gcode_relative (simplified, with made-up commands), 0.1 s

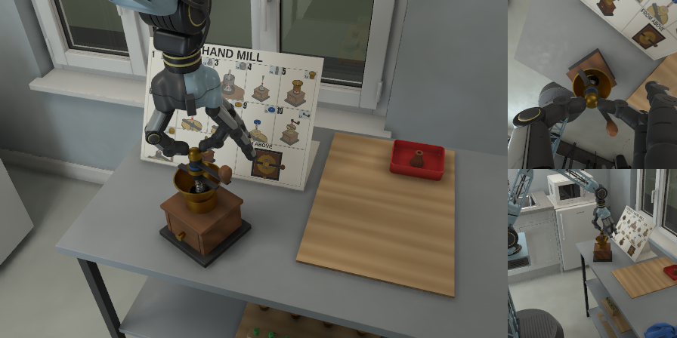R 698 2 224, 0 1 -100, 55 -84 -1, 16, tips 0 -22 158, 30 100 175, 0 18 160, -30 99 175. Base. Camera 107 -351 769, 70 28 -66, 35 -94 -3

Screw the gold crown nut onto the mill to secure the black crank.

G91 G1 X-0.7 Y1.0 Z0.0 A0.0 B0.0 C-6.6 S1.5
M100 (thumb) 0.0 -1.9 1.0
M100 (middle) 0.0 3.1 1.6
